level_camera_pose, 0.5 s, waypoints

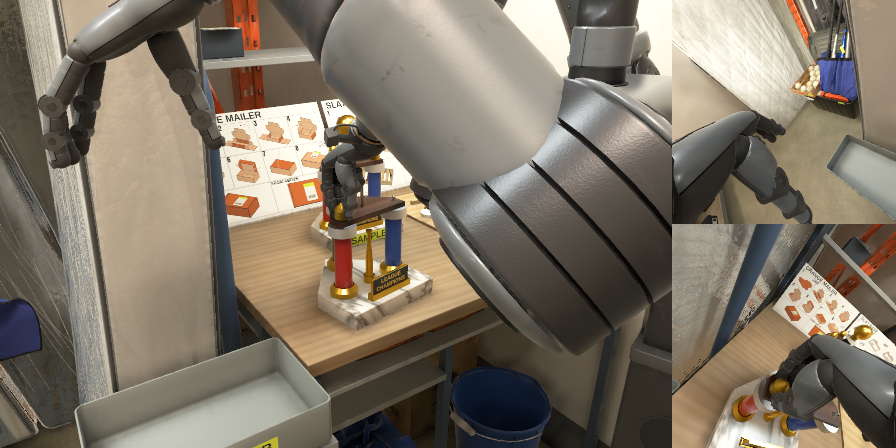R 2 312 835, 0 100 1, -49 -1 87, 17, tips 16 29 124, 25 63 125, 6 61 124, -14 42 56. L -172 101 453, 0 100 1, 99 0 16, 96, tips 17 13 122, 29 -106 123, 6 -107 125, -18 -107 121. Base. Camera 509, -1 38 93, 100 3 0
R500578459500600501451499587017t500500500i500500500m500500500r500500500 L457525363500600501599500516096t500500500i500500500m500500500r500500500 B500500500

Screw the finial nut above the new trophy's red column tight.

R500578458501600501497499600002t503512497i499493498m500497499 L457525363500600501599499516096
